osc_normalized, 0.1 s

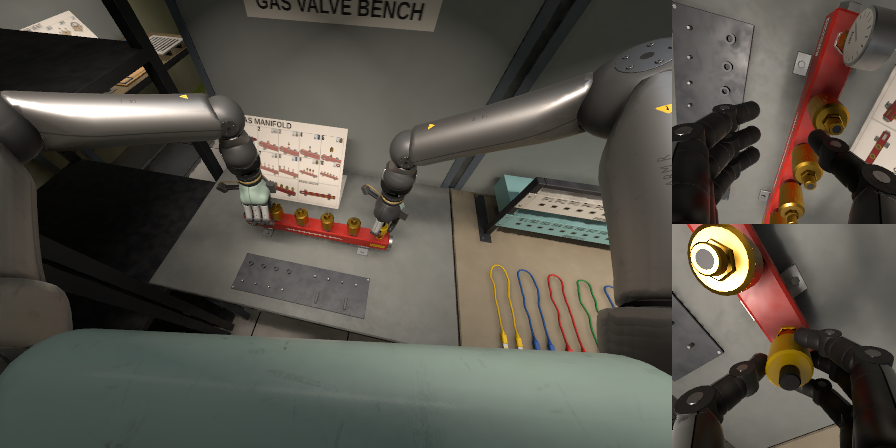R 514 -124 129, -1 1 -100, 80 -60 -2, 32, tips 0 -21 144, 23 18 145, 0 29 147, -23 12 143. L 523 233 180, 0 0 -100, 100 0 0, 41, tips 0 31 145, 23 -29 147, 0 -28 146, -23 -29 146. Base. Head 2 57. Camera 126 4 747, 54 2 -84, 4 -100 0

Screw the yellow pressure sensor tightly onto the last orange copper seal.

[0.003, 0.000, -0.001, -0.002, 0.000, -0.167, 0.73, 0.000, 0.010, -0.007, 0.000, 0.000, 0.000, 0.000, -0.006, -0.003, 0.000, 0.000, 0.000, 0.000, 0.000, 0.000, 0.000, 0.000, 0.000, 0.35, 0.000, 0.000, 0.000, 0.000, 0.000, 0.000, 0.000, 0.000, 0.000, 0.000, 0.000, 0.000, 0.000, 0.000, 0.000, 0.000, 0.000]
